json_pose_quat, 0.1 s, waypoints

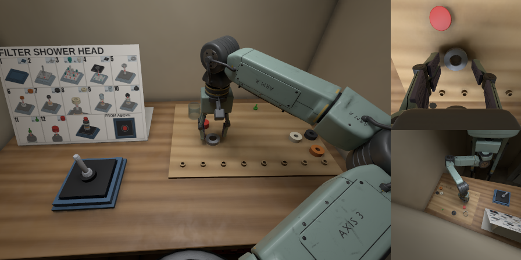R 665 -83 49, 0 0 -100, -3 -100 0, 58. Base. Head -3 43. Camera 238 -4 464, 72 -4 -69, -5 -100 0
{"arm": {"position": [0.665, -0.083, 0.049], "rotation": [0.002, 1.000, -0.015, -0.001], "gripper": 0.058}, "base": [0.000, 0.000, 0.000], "head": [-0.050, 0.759]}

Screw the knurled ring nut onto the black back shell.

{"arm": {"position": [0.665, -0.083, 0.047]}, "base": [-0.001, 0.000, 0.000], "head": [-0.038, 0.748]}
